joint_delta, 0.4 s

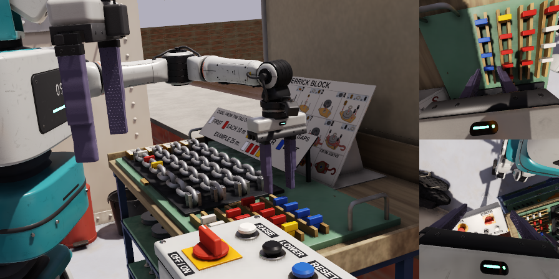R joints 143 58 -100 121 -47 105 -113, 289 -235 329, 0 0 -100, 0 100 0, 128. L joints 91 40 -94 82 -89 87 -20, 536 239 82, 0 0 -100, -89 -46 0, 48. Torso joints 378. Base. Camera 470 -797 454, -8 97 -24, 99 7 -8

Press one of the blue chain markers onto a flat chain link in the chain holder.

R500501500500500500500500 L474498492495484472498500 B500500500
